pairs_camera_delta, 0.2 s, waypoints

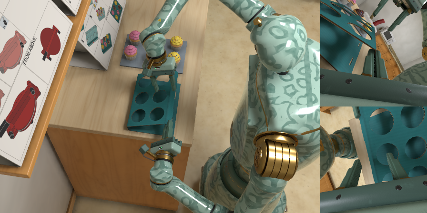R 18 -70 1437, 21 75 63, -96 2 29, 55. L 32 66 1423, 13 -84 52, 71 -28 -64, 2. Base. Camera 1326, 2 -53 -85

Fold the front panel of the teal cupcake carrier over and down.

R: position x=+7 y=+11 z=+23 rotation rx=+0.2 ry=+0.1 rz=+0.0 | L: position x=+0 y=+0 z=+1 rotation rx=-0.2 ry=+0.0 rz=+0.0 grip=-2 | base forward=+0 left=+0 turn_left=+0.0
